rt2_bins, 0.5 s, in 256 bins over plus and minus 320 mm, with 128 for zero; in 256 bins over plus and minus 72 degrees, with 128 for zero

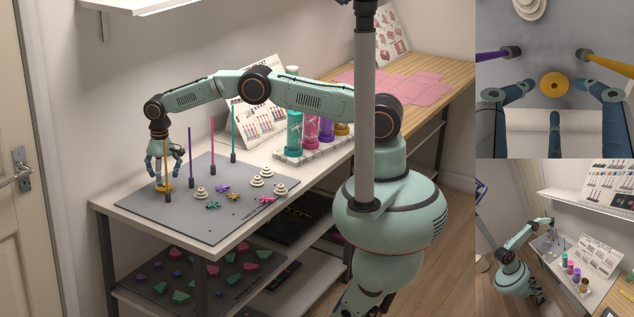R 650 232 63, 0 0 -100, 47 88 0, 71, tips 0 -44 146, 38 22 147, -37 22 147. Base. Camera -680 1596 1057, 53 -72 -44, -80 -59 0

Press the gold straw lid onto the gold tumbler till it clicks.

0 128 128 124 128 128 128 127 128 128 128 128 128 128 128 128 128 128 128 128
